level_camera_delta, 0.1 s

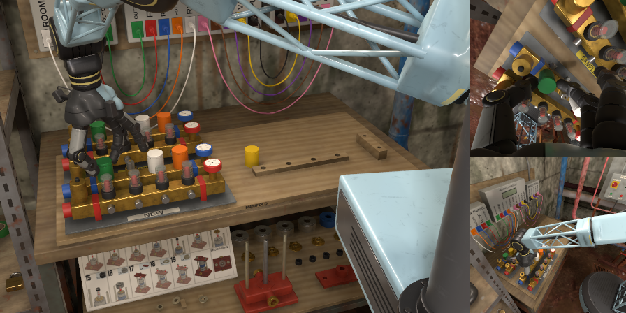R -294 524 952, 3 100 4, 54 -5 84, 34, tips 0 -31 175, 30 95 176, 0 26 177, -30 94 176. Camera 630, -1 48 88, 100 2 0

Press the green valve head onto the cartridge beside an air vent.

R503482500500500500526t500484501i500517491m500514501r500520489
